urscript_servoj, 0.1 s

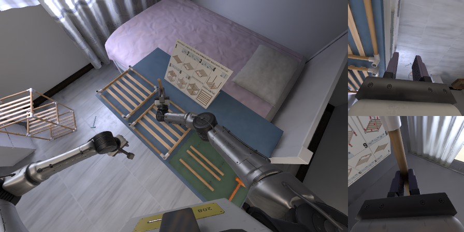R joints 53 -4 -112 39 -45 -80 -44, 660 -7 128, 95 -11 29, 11 99 0, 14. L joints 49 60 -86 126 54 -77 -72, 337 260 118, 0 0 -100, -63 78 -1, 34. Torso joints 441. Base. Camera 215 -10 784, 36 -6 -93, -17 -98 0
servoj([0.9263, -0.0767, -1.9505, 0.6810, -0.7790, -1.3997, -0.7729]) # right
rq_move(216) # right
servoj([0.8591, 1.0535, -1.5015, 2.2034, 0.9511, -1.3403, -1.2558]) # left
rq_move(162) # left
set_torso([0.441])
set_base([0.000, 0.000, 0.0000])

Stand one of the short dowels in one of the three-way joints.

servoj([0.9189, -0.0792, -1.9513, 0.6761, -0.7828, -1.4027, -0.7697]) # right
rq_move(255) # right
